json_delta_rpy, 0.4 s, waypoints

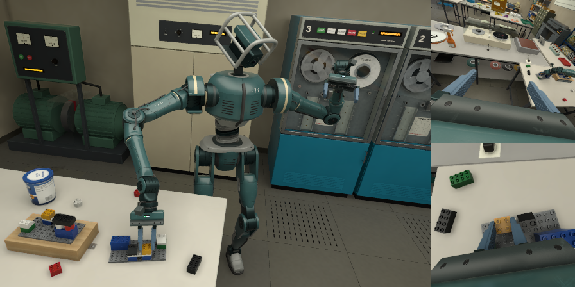R 595 -429 52, 54 -4 -84, -7 -100 0, 30. L 330 356 513, 80 -42 -43, -45 -89 3, 110. Base. Camera 1333 -388 818, -87 20 -44, 19 98 7

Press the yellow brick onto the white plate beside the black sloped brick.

{"right": {"position": {"x": -0.6, "y": -0.2, "z": -0.9}, "rotation": {"roll": 0.2, "pitch": 0.5, "yaw": 0.0}, "grip": 0.41}, "left": {"position": {"x": 0.3, "y": -0.2, "z": 0.1}}, "base": {"forward": -0.1, "left": 0.0, "turn_left": 0.0}}
